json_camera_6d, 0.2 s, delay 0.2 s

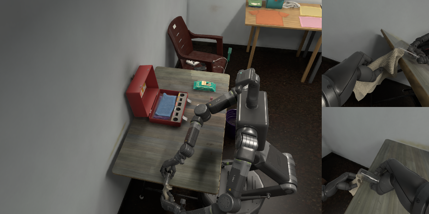R 45 447 1682, -5 95 31, -98 -10 15, 27, tips 15 26 124, 16 68 125, 3 67 124, -12 60 121, -28 63 109. L 37 571 1725, -6 -40 91, 100 -6 4, 0, tips 35 -46 120, 19 -61 126, 4 -51 123, -12 -52 122, -27 -54 109. Base. Camera 2257, -4 -71 -71
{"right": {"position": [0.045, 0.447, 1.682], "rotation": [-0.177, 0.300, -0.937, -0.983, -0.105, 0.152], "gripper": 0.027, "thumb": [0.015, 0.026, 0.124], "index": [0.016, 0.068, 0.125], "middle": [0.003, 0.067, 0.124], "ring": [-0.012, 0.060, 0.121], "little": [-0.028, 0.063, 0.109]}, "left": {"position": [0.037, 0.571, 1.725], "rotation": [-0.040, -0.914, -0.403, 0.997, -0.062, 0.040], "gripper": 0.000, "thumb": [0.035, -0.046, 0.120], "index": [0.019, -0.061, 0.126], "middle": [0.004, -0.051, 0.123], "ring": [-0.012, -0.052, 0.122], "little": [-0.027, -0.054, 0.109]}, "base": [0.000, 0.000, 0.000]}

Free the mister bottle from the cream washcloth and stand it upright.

{"right": {"position": [0.046, 0.448, 1.685], "rotation": [-0.180, 0.305, -0.935, -0.983, -0.099, 0.156], "gripper": 0.012, "thumb": [0.014, 0.066, 0.106], "index": [0.020, 0.040, 0.115], "middle": [0.005, 0.053, 0.119], "ring": [-0.012, 0.058, 0.120], "little": [-0.028, 0.063, 0.109]}, "left": {"position": [0.040, 0.582, 1.733], "rotation": [-0.066, -0.919, -0.388, 0.996, -0.082, 0.024], "gripper": 0.000, "thumb": [0.022, -0.077, 0.101], "index": [0.020, -0.034, 0.114], "middle": [0.005, -0.046, 0.120], "ring": [-0.012, -0.051, 0.122], "little": [-0.027, -0.054, 0.109]}, "base": [0.000, 0.000, 0.000]}
